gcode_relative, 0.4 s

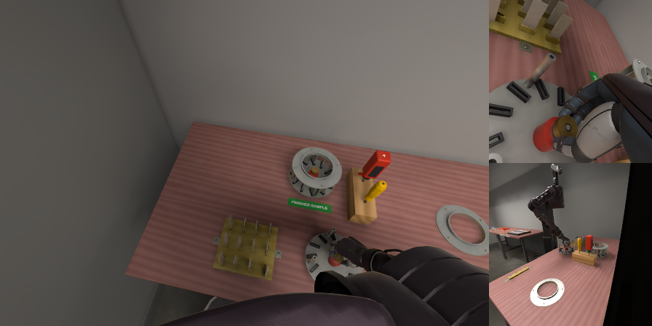R 187 -328 68, 0 0 -100, 90 43 0, 18, tips 11 22 104, 20 53 105, 4 52 104, -8 33 50, -18 33 45. Base. Head -14 56. Camera 117 -22 797, 54 -13 -83, -23 -97 0

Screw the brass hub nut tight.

G91 G1 X-0.2 Y-1.6 Z0.4 A0.4 B0.5 C-47.8 S2.9
M100 (thumb) -0.9 -6.4 5.9
M100 (index) -0.2 3.8 2.3
M100 (middle) 0.1 3.0 1.4
M100 (ring) 0.1 0.6 -1.7
M100 (little) -0.4 1.0 -0.8
